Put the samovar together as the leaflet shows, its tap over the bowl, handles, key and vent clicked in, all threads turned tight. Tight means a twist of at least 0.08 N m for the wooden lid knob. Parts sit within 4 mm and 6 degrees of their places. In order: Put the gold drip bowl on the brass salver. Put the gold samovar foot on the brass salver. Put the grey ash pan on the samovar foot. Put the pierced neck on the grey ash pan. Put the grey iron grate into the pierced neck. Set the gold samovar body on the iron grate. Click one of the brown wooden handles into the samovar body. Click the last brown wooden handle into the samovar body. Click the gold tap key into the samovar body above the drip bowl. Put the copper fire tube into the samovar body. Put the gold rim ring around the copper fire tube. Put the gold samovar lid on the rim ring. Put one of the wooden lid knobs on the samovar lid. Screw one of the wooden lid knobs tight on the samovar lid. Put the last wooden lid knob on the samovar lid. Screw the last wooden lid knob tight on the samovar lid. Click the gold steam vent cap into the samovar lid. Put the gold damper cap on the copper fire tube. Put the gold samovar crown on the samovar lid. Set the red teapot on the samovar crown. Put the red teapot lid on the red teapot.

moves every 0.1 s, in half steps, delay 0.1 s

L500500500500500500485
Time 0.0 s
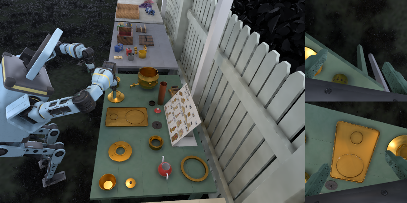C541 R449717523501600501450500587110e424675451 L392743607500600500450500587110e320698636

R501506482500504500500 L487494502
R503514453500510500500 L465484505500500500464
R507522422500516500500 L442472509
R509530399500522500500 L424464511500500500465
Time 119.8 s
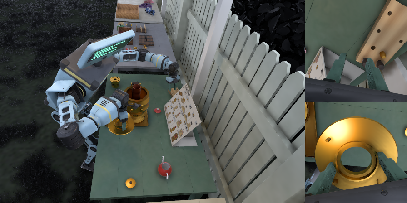C541 R474714453501600501542501409083e426671393 L573756588511598481585501553040e499699636

R524426594500464500500e583446564 L579514495493422488500
R529450607500466500500e586454572 L568514498495432490500
R531466616500472500500e588460585 L551508498497448492500
R531478619500478500500e582468591 L531506499498470493500
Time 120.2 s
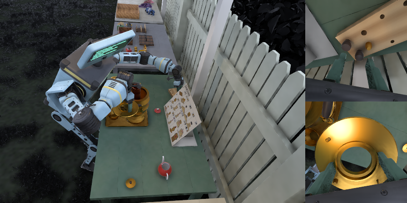C541 R479697473501600501563500423083e443659407 L590759587527595487542501591040e504701626

R531480622501480499500e574472597 L513502501501488496500
R532480621501476499500e566476603
R531482622501468499500e560484608 L500498500
R531488619501468499500e552490611
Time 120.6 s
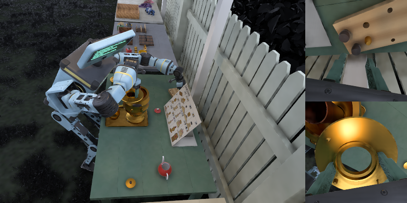C541 R485693496500600501574500433083e460653428 L594760587532594491528500596040e506701623

R531500616501478499500e542494610
R526516593501488499500e528500587
R517530557501494499500e520514552
R509528525501496499500e512516519
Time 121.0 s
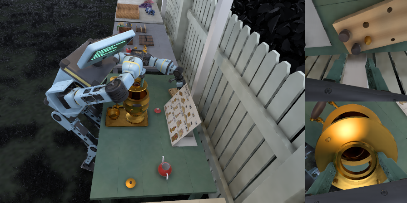C541 R492693524501600501587500450083e469651451 L594760587532594491529499596040e506701623

R504514507
hold
hold
hold
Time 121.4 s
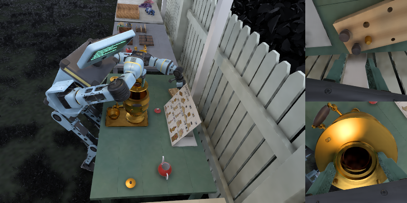C541 R494697527501600501587500452083e471653454 L594760587532594491529499596040e506701623

hold
hold
R500500497
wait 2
R500498500
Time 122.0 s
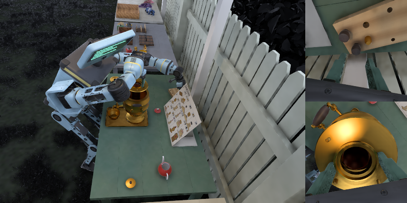C541 R494697527501600501587500451083e471653454 L594760587532594491529499596040e506701623

hold
R500500500
R500514500
R500530500
R499536499
R499536499
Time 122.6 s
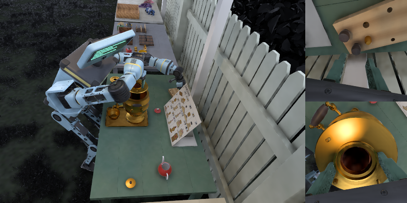C541 R494701527501600501587499451083e472655453 L594760587532594491529499596040e506701623

R500536500
R500538500
R499536501
R500530500
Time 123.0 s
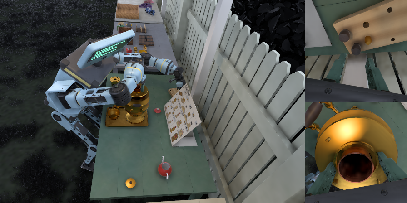C541 R494709527501600501587500451083e473659453 L594760587532594491529499596040e506701623

R500524500
R500518500
R500508500
hold
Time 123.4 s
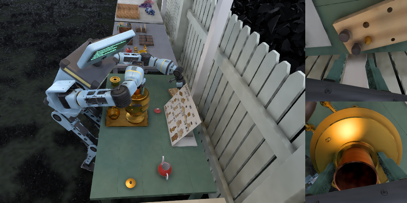C541 R494715527501600501587500451083e474662452 L594760587532594491529499596040e506701623

hold
L511520497
L520540494
L517546494499498499500
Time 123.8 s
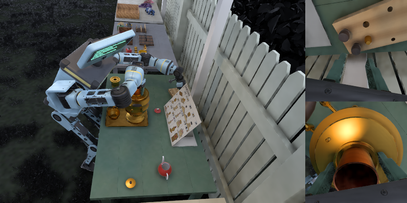C541 R494715527501600501587500451083e474663452 L595762587532594491529499596040e506702621

L511542497
L506534500
L503526500
L500514500
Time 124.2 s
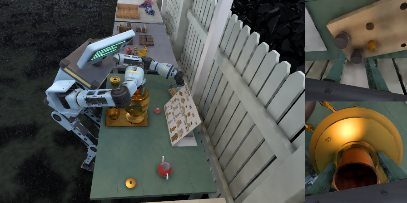C541 R494715527501600501587500451083e474663452 L598771586532594490528500596040e507706615

hold
L500500500
hold
R500502500500500500511 L500500500500500500460
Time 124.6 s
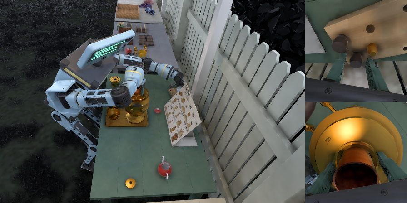C541 R494715527501600501587500451083e474663452 L598773586533594491528500596040e507707615

hold
hold
hold
R500496500 L500496500
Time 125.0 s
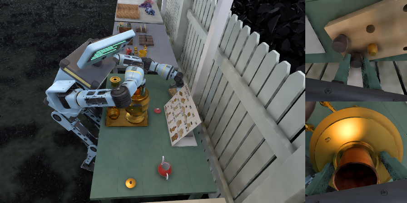C541 R494715527501600501587500451094e474663452 L598773586533594491528500596023e507707615

R500468500 L500472500
R500434497 L496444499
R500404492 L480418498
R499392483e477446498 L463404496
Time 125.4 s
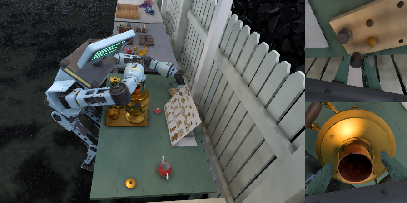C541 R494706527501600501587500452094e473659452 L597764586533594491528500596023e507704617

R501404455e472452474 L445406495e477458569
R503430426500500500481 L428418492e470462570
R503490407 L412432489e463474569
R502544401499500501480 L403444486e464476562
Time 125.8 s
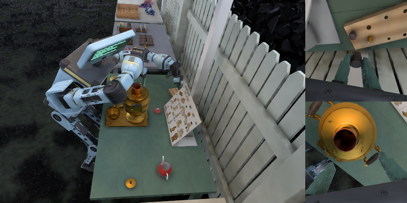C541 R494687515501600502587500451080e467650446 L584745585533594491528500596023e502696632

R502574401 L402454488
R503580407499500501491 L406464489
R501582408 L426472491
R501582408500500500490 L450484495
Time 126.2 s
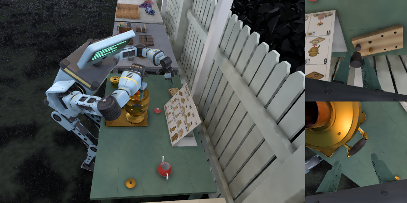C541 R494704493500600501587500452058e462660427 L563735582533594491528500596023e494692644

R503582407 L476492497
R504582408500500500486e453544436 L493498499
R503584409
R503586412
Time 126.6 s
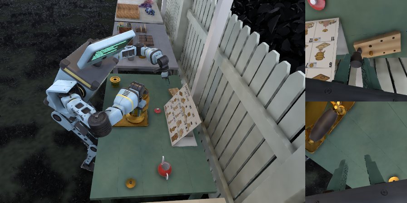C541 R495722473501600501588500452034e453672410 L558734582533594490528500596023e492691647

R502590419
R502588431497500500500
R501572455
R499554477
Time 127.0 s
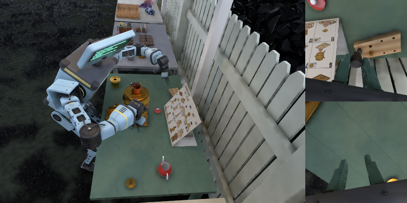C541 R495741456500600500588500452034e443683401 L558734582532594491528500596023e492691647

R500530492
hold
hold
hold
hold
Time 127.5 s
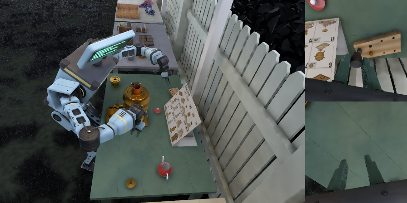C541 R495747454500600500588500452034e441686399 L558734582532594491528500596023e492691647

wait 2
R500498503
hold
R500500500
hold
B500499499
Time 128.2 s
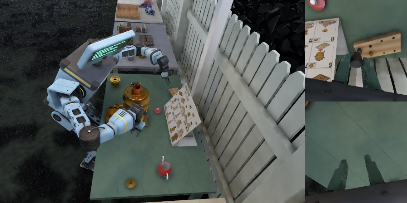C541 R495747454500600500588499452034e441686400 L558734582532594491528500596023e492691647

B498499490
B494498473
B490496455
B488494444
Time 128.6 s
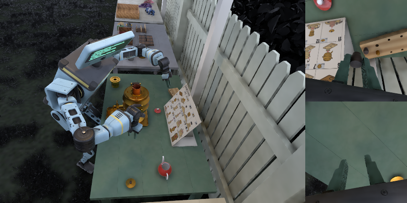C541 R489747449500600500585500447034e435686398 L559734573532594489533500594023e495691643

B487494440
B488495444
B491496455
B494498472
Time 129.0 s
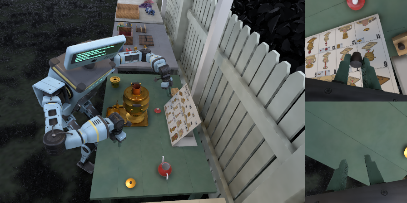C541 R466747433501600500574499433034e405686392 L557734543529594484549500587023e506691623

hold
hold
hold
hold
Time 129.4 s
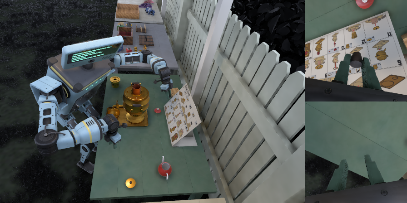C541 R462747431500600500572499431034e396686392 L556734538529594482552500586023e509691618

hold
hold
hold
L476480488500508500500
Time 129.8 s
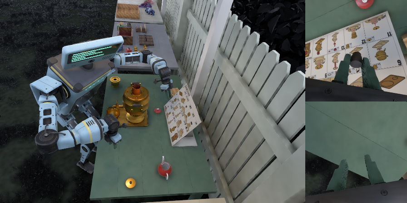C541 R462747431500600500572500431034e396686392 L556734538529594483552500586023e509691618

L447458475500518500500
L421440464500526500500
L408430458500530500500
L402426455501532501500
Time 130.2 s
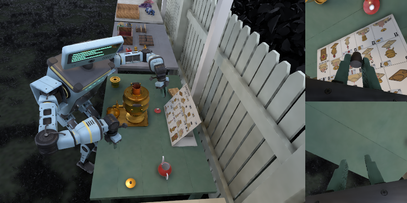C541 R462747431500600500572500431034e396686392 L543724532527594478564500577023e509689618

L401426454501532501500e513468474
L401424454499532501500e514462461
L399424455499534501500e516466457
L395428454501548501500e518464448
